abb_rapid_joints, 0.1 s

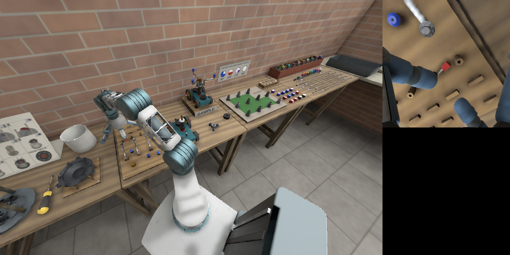R joints 40 -42 41 75 0 64 22, 660 -85 921, 0 0 -100, 94 -33 0, 37, tips 0 -28 128, 124 0 138, 0 28 128, -124 0 138. Torso joints 587. Base. Head -54 46. Camera -13 98 1560, 40 -56 -72, -81 -59 0
MoveAbsJ [39.7,-42.2,40.8,74.7,0.1,64.3,21.6], vmax, fine, tool0;
g_MoveTo 36.5;
Set_thumb [0.0,-27.6,127.8];
Set_index [123.9,0.0,138.3];
Set_middle [0.0,27.9,127.7];
Set_ring [-123.8,0.0,138.4];
Set_torso [586.9];
Set_base [0.0,0.0,0.0];
Set_head [-54.2,46.4];

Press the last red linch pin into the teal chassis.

MoveAbsJ [39.9,-42.5,41.7,75.1,0.0,63.1,19.7], vmax, fine, tool0;
g_MoveTo 27.7;
Set_thumb [0.0,-22.6,127.8];
Set_index [124.2,0.0,138.0];
Set_middle [0.0,22.9,127.7];
Set_ring [-124.0,0.0,137.9];
